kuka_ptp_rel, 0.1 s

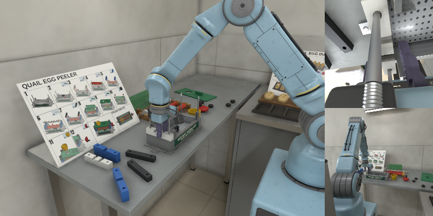R joints -16 35 1 107 -13 45 6, 534 143 68, 0 0 -100, 0 -100 0, 27. Torso joints 585. Base. Camera 109 755 474, 52 -77 -38, -83 -56 0

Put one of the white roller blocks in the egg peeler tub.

PTP_REL {A1 -0.22, A2 -0.67, A3 -0.08, A4 -0.42, A5 -0.26, A6 1.29, A7 -0.05}
